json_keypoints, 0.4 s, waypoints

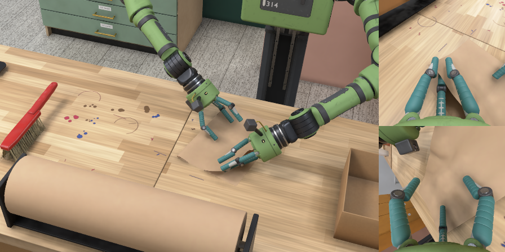R 486 -68 29, 22 76 -61, 75 -53 -39, 92. L 643 -39 35, 46 -75 -47, -62 -65 44, 18. Camera 1583 138 1021, -71 -21 -67, -30 95 2
{"right": {"points": [460.3, -159.0, 102.4, 444.2, -38.2, 50.7, 528.1, -97.6, 6.7]}, "left": {"points": [587.8, 50.9, 91.2, 631.3, -51.9, 43.3, 654.9, -27.1, 26.6]}}

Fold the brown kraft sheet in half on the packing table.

{"right": {"points": [460.2, -159.1, 100.5, 444.0, -38.3, 48.7, 527.8, -97.8, 4.5]}, "left": {"points": [580.5, 46.7, 86.2, 640.2, -44.0, 34.2, 650.9, -29.6, 25.3]}}
